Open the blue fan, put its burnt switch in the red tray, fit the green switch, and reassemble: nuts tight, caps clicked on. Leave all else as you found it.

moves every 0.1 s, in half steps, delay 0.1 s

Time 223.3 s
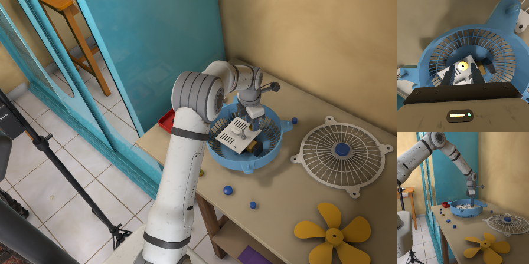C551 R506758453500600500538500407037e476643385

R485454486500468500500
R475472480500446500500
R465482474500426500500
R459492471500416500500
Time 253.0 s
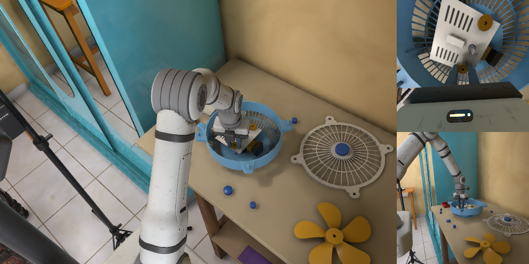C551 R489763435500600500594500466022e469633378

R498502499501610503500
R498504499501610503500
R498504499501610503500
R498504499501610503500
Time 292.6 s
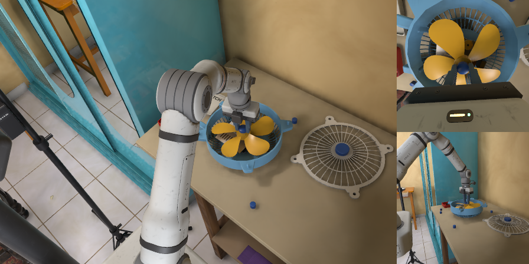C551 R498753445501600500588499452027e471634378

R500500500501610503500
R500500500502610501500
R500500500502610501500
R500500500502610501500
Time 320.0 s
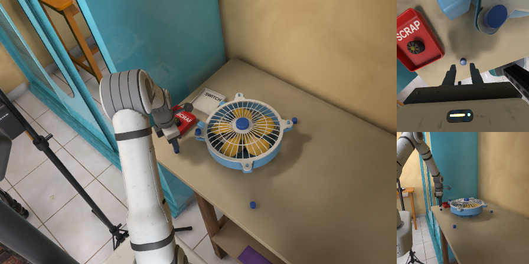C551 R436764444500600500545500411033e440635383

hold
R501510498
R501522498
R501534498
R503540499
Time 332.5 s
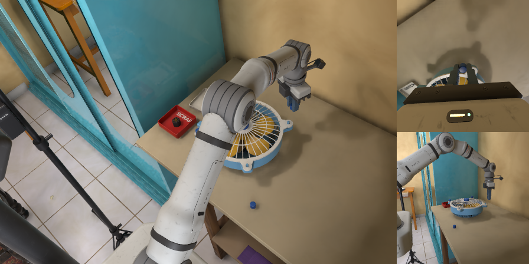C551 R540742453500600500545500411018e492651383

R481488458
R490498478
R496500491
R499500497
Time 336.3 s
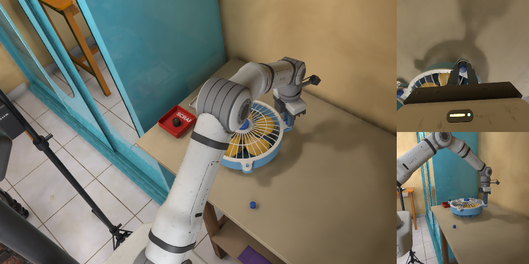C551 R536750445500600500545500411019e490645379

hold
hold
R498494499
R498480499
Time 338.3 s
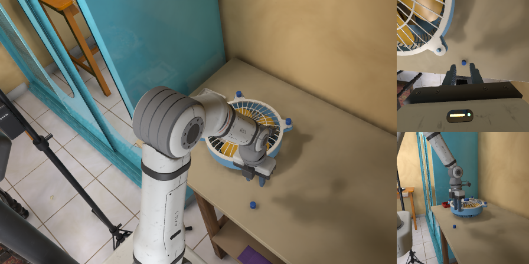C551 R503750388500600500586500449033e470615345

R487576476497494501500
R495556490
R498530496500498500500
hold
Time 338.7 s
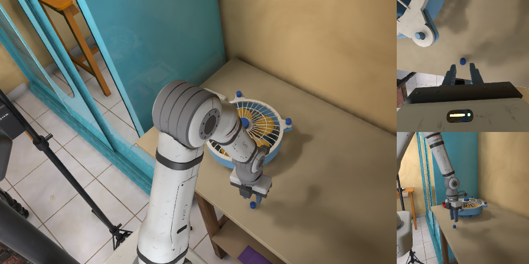C551 R500763384500600500588500452033e476619353

hold
hold
R500510500
R501522498
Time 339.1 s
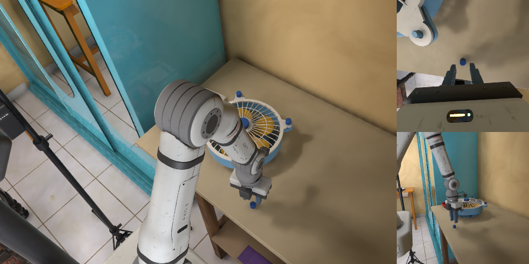C551 R500764383500600500588500453033e477620354

R502534501
R500540500
R500536500
R500526500
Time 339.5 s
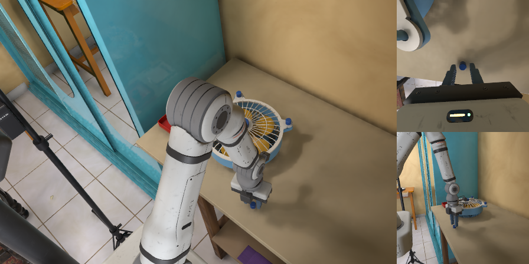C551 R500771383500600500588500453033e480624359

R500514500
hold
hold
R500498500500500500467
hold
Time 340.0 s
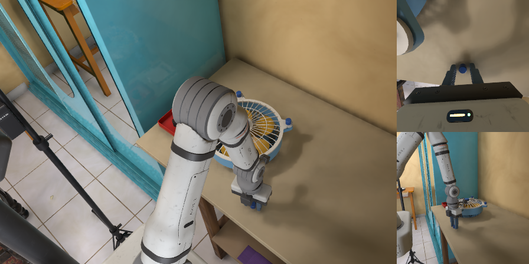C551 R500774383500600500588500453033e483626361

R500500500
hold
hold
hold
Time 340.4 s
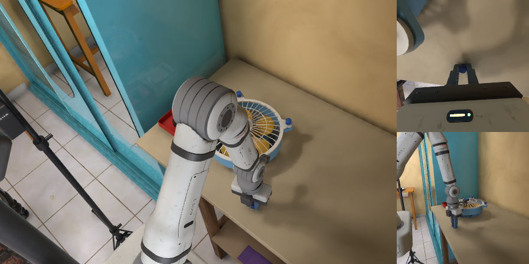C551 R500774383500600500588500453018e483626361

R500498500
R500488500
R500472500
R499446502
R499424506
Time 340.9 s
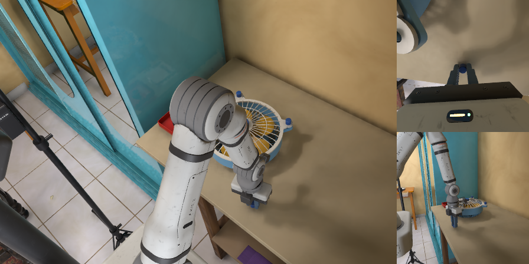C551 R500771384500600500588500453018e481625359

R498408515
R498402527
R497408547
R494420564
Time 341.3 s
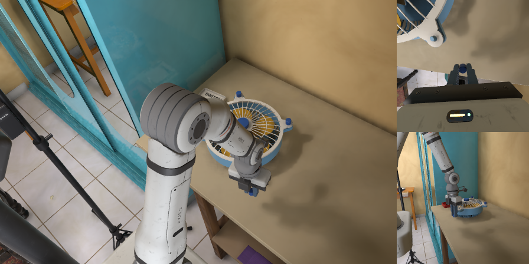C551 R500753387500600500588500453018e470615347

R494444576
R495466577
R496484561
R497494540
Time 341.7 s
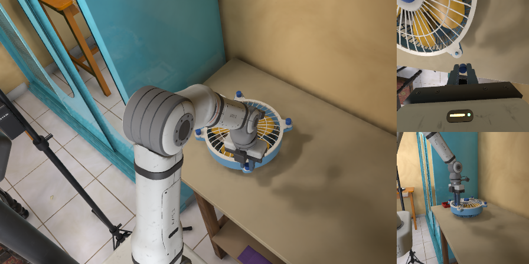C551 R499741401500600499588499453018e466614347

R498498518
hold
hold
R500500500
hold
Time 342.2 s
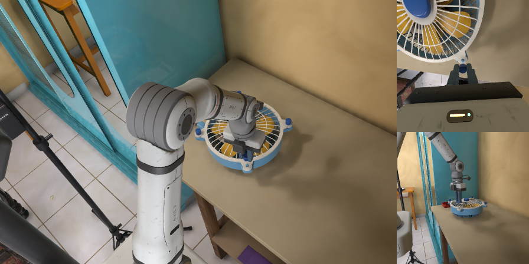C551 R498740406500600500588500453018e466615349

R500506500
R500514500
R500524500
R502532501
R502534501
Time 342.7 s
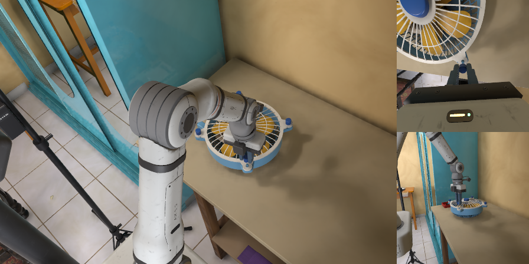C551 R499743407500600500588500453018e467616351

R500530500
R498522499
R498518499
R500512500
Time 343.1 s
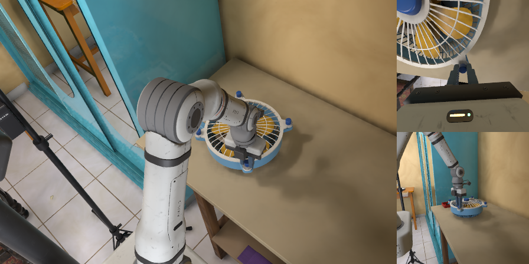C551 R499749407500600500588500453018e469618355

R502506501
hold
hold
R501510503
R501518503
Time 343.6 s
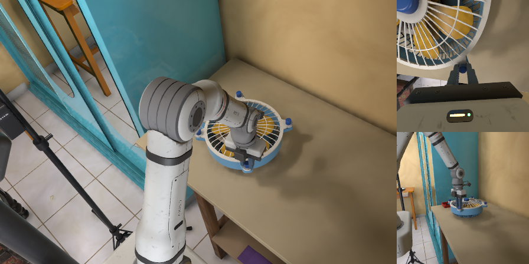C551 R499750407500600500588500453018e470619356

R500526504
R501530505
R500532507
R500530507
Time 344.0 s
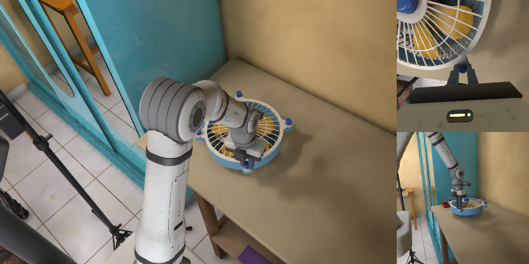C551 R499751407500600500588500453018e470619357

hold
hold
R500518504
R499508502
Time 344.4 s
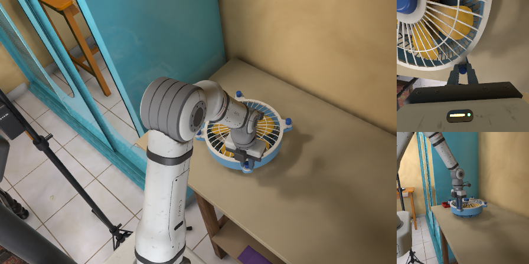C551 R499751407500600500588499453018e470620357

R500500500
R499494497
R499492497
hold
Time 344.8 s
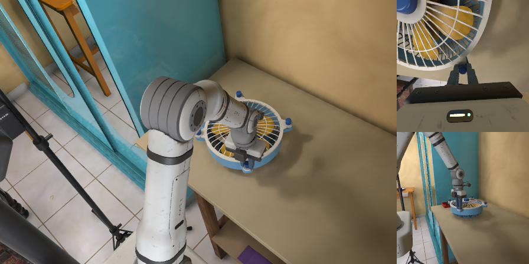C551 R499751407500600500588500453018e470619357

hold
R500494500
hold
R500498500
R500500500502500501515
R500500500
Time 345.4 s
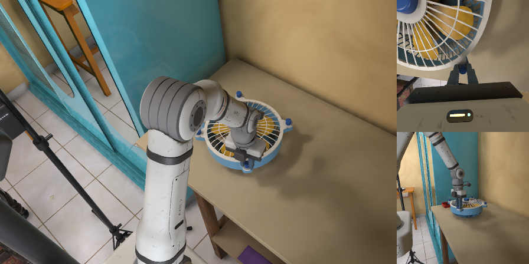C551 R499751407500600499588500453018e470619357

hold
hold
R500498500
R500488500
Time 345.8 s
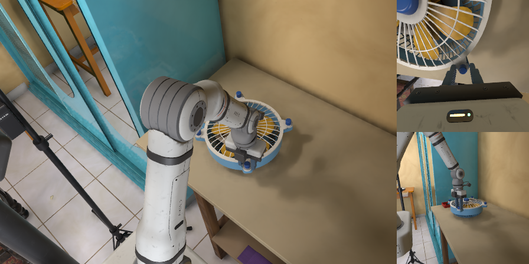C551 R499751407500600500588500453033e470619356

R500472500
R499448502
R499424506500500500540
R499408521500500500540
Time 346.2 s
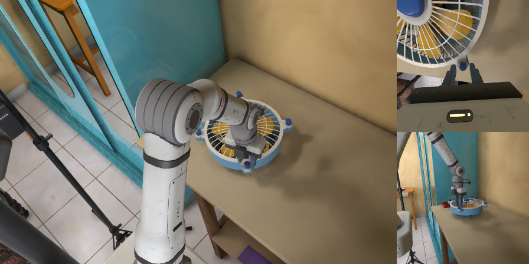C551 R499745407500600500588501453033e468617353

R498404534500500500540
R497412543498500499540
R498424541500500500536
R499444532500500500500
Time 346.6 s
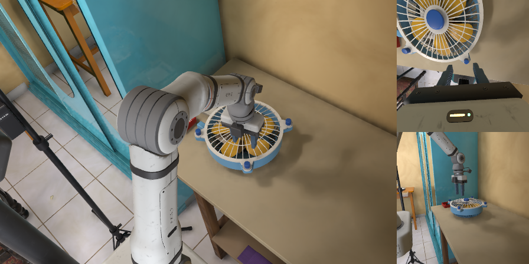C551 R498726413500600500588500453053e463613346

R499466521
R499484509
hold
R500500500
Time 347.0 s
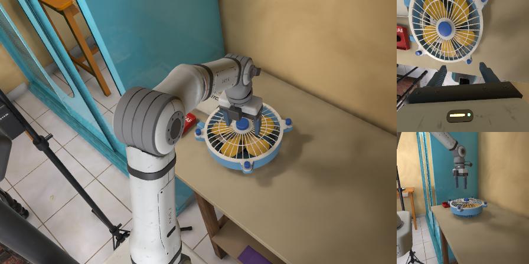C551 R498717418500600500588500453080e462613346

hold
hold
hold
hold
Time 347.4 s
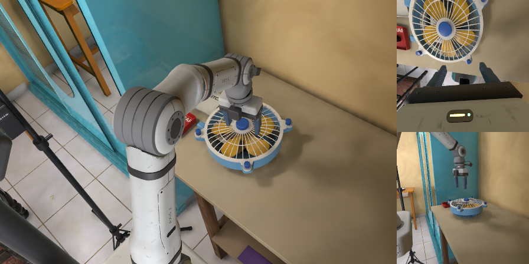C551 R498717418500600500588500453080e462613346

hold
hold
hold
hold
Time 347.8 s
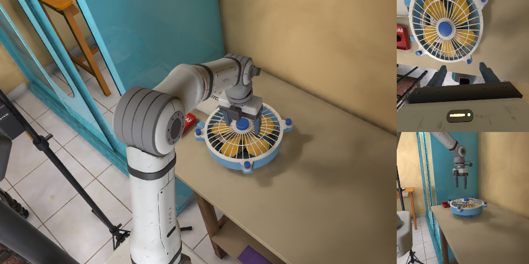C551 R498717418500600500588500453080e462613346

hold
hold
hold
hold
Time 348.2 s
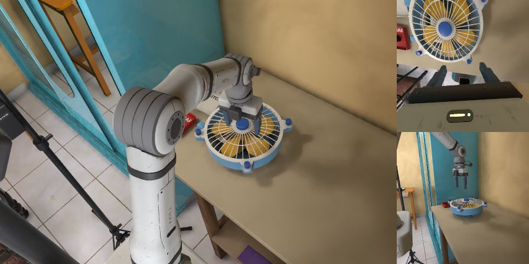C551 R498717418500600500588500453080e462613346

done
